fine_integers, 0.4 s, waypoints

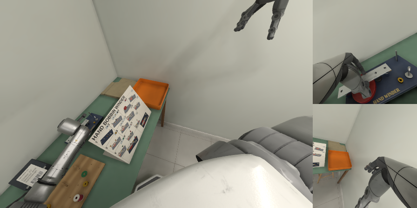R 384 -584 615, 0 0 -100, 100 0 0, 104, tips 9 -10 133, 25 112 135, 7 113 135, -11 113 131. L 678 298 62, 16 -8 -98, -69 -72 -6, 12, tips 17 -32 122, 18 -71 124, 7 -49 68, -11 -46 61. Base. Camera 124 -37 736, 59 -29 -76, -45 -90 0
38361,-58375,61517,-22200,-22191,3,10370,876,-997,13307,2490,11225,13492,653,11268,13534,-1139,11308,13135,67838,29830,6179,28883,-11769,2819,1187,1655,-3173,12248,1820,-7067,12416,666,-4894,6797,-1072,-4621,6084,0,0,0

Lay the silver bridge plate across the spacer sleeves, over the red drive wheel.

38358,-58380,61516,-22198,-22190,2,10370,877,-993,13308,2491,11221,13493,654,11266,13535,-1140,11305,13136,67795,29900,5890,28882,-11776,2827,0,1754,-4166,11943,1931,-6118,12011,667,-4847,6824,-1074,-4624,6077,6,11,5
